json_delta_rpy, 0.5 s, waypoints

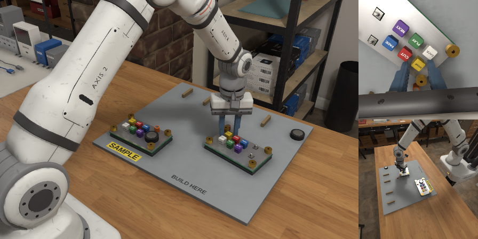R 629 -50 908, 1 0 -100, -65 76 -1, 30. Base. Camera -94 -450 1508, 64 52 -57, 63 -78 0

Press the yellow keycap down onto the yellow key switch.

{"arm": {"position": {"x": 0.6, "y": 1.2, "z": 14.6}, "rotation": {"roll": 0.0, "pitch": 0.1, "yaw": 5.8}}, "base": {"forward": 0.1, "left": 0.0, "turn_left": 0.0}}
